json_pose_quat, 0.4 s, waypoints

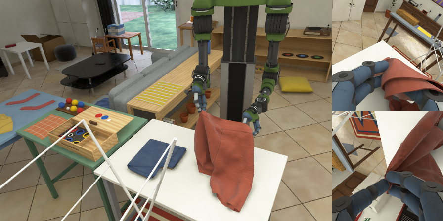R 653 -109 1167, 63 24 -74, -78 25 -58, 0, tips 0 -6 141, 12 7 144, -12 7 145. L 588 149 1011, 93 12 -35, 26 -89 38, 0, tips 0 5 142, 12 -7 144, -12 -6 144. Base. Camera 1729 155 1852, -79 -33 -52, -34 94 -9
{"right": {"position": [0.653, -0.109, 1.167], "rotation": [0.340, -0.599, 0.715, -0.118], "gripper": 0.000, "thumb": [0.000, -0.006, 0.141], "index": [0.012, 0.007, 0.144], "middle": [-0.012, 0.007, 0.145]}, "left": {"position": [0.588, 0.149, 1.011], "rotation": [0.084, 0.790, 0.222, 0.565], "gripper": 0.000, "thumb": [0.000, 0.005, 0.142], "index": [0.012, -0.007, 0.144], "middle": [-0.012, -0.006, 0.144]}, "base": [0.000, 0.000, 0.000]}

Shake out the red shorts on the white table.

{"right": {"position": [0.661, -0.124, 1.175], "rotation": [0.371, -0.593, 0.701, -0.140], "thumb": [0.000, 0.014, 0.130], "index": [0.012, -0.009, 0.136], "middle": [-0.012, -0.011, 0.135]}, "left": {"position": [0.607, 0.156, 1.061], "rotation": [0.061, 0.787, 0.089, 0.607], "thumb": [0.000, -0.014, 0.130], "index": [0.012, 0.010, 0.136], "middle": [-0.012, 0.010, 0.136]}}
